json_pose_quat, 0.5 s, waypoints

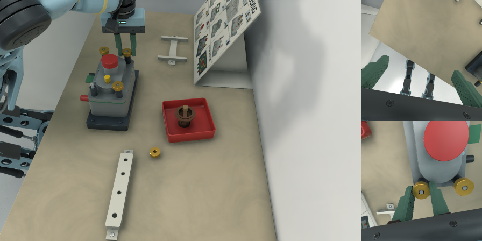R 462 -208 125, 1 0 -100, -96 27 -1, 27. L 472 82 233, 0 0 -100, 0 -100 0, 110. Base. Camera 336 -945 661, 26 61 -75, 94 -33 5
{"right": {"position": [0.462, -0.208, 0.125], "rotation": [0.004, -0.605, 0.796, -0.006], "gripper": 0.027}, "left": {"position": [0.472, 0.082, 0.233], "rotation": [0.000, 1.000, 0.000, 0.000], "gripper": 0.110}, "base": [0.000, 0.000, 0.000]}

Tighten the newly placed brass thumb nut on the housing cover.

{"right": {"position": [0.460, -0.208, 0.126], "rotation": [0.004, -0.600, 0.800, -0.005], "gripper": 0.038}, "left": {"position": [0.471, 0.082, 0.234]}}
